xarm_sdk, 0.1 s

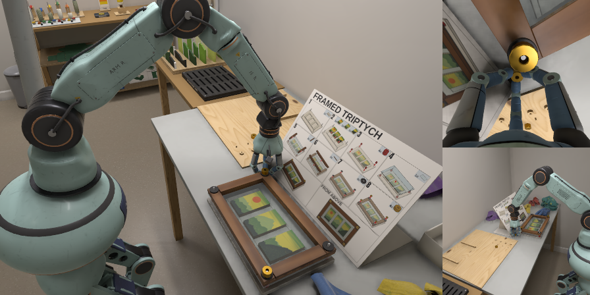R 515 -74 820, 0 0 -100, -49 87 0, 15, tips 0 -15 146, 14 9 146, -14 7 146. Base. Camera 63 -712 1478, 34 73 -59, 91 -42 -1
arm.set_servo_cartesian([514.9, -74.3, 820.0, -179.9, 0.1, -150.4])
arm.set_gripper_position(91)
arm.move_thumb(0.0, -14.6, 146.0)
arm.move_index(14.2, 8.8, 146.4)
arm.move_middle(-13.7, 7.3, 145.8)
base.move(0.0, 0.0, 0.0)

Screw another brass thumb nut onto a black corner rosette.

arm.set_servo_cartesian([514.9, -74.3, 836.0, -179.9, 0.1, -150.5])
arm.set_gripper_position(3)
arm.move_thumb(0.0, -2.4, 140.5)
arm.move_index(-2.0, -1.2, 137.0)
arm.move_middle(1.5, -0.8, 137.0)
base.move(0.1, 0.0, 0.0)
